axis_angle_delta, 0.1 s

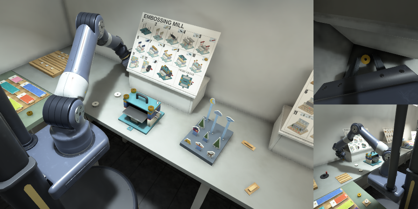R 657 126 11, 28 -45 -85, -86 -52 0, 42. Base. Camera -202 -535 702, 65 38 -66, 54 -84 5

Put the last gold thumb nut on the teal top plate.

position: 0.0 0.1 -0.5; rotation: 0.18 0.23 0.96 0.5
base: 0.0 0.0 0.0
